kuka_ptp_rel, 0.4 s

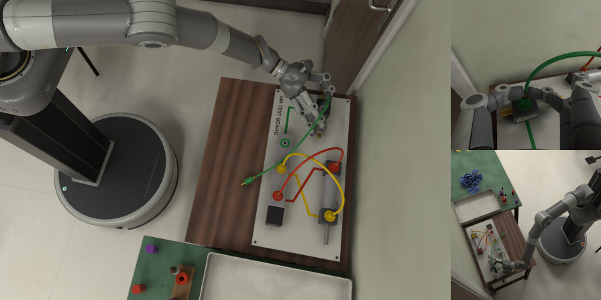R joints -12 83 24 66 60 -69 68, 887 206 87, 91 -25 -33, -26 -96 1, 3, tips 0 -15 157, 30 102 174, 0 11 159, -30 102 174. Torso joints 872. Camera 715 -340 1008, -11 33 -94, 97 23 -3

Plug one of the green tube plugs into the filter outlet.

PTP_REL {A1 -0.23, A2 1.00, A3 -0.15, A4 -1.22, A5 -0.21, A6 0.38, A7 -0.17}
GRIP(0.0)
SET_thumb({thumb_x 0.0, thumb_y -2.3, thumb_z 1.3})
SET_index({index_x 0.0, index_y -0.9, index_z 1.3})
SET_middle({middle_x 0.0, middle_y 4.1, middle_z 4.3})
SET_ring({ring_x 0.0, ring_y -2.8, ring_z 0.9})
